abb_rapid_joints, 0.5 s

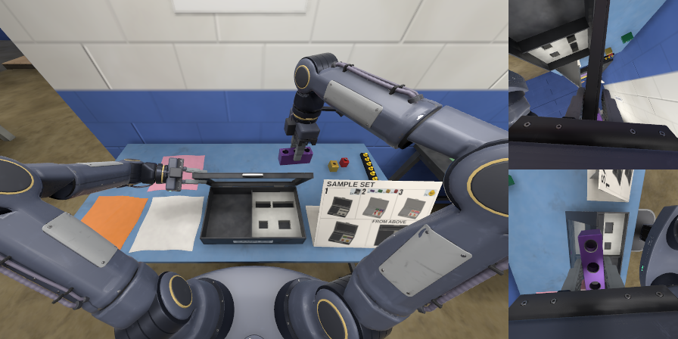R joints -16 18 13 80 -21 92 114, 435 -128 390, 0 0 -100, -99 -10 0, 32. L joints 34 24 10 106 48 69 20, 446 190 253, 20 -91 -37, 89 1 46, 27. Torso joints 587. Base. Head 0 49. Camera 51 1 748, 66 0 -75, 0 -100 0
T_ROB_R: MoveAbsJ [-15.9,18.2,13.3,79.7,-21.4,92.3,113.9], vmax, fine, tool0;
T_ROB_R: g_MoveTo 31.9;
T_ROB_L: MoveAbsJ [33.5,23.9,10.2,105.9,48.0,68.5,20.3], vmax, fine, tool0;
T_ROB_L: g_MoveTo 26.8;
Set_torso [587.2];
Set_base [0.0,0.0,0.0];
Set_head [0.0,48.8];

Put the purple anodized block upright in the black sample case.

T_ROB_R: MoveAbsJ [-16.4,11.4,13.1,88.5,-19.8,90.4,118.5], vmax, fine, tool0;
T_ROB_R: g_MoveTo 0.8;
T_ROB_L: MoveAbsJ [27.4,28.9,8.5,93.5,43.2,73.6,40.4], vmax, fine, tool0;
T_ROB_L: g_MoveTo 26.6;
Set_base [0.1,0.0,0.0];
Set_head [-0.1,48.8];
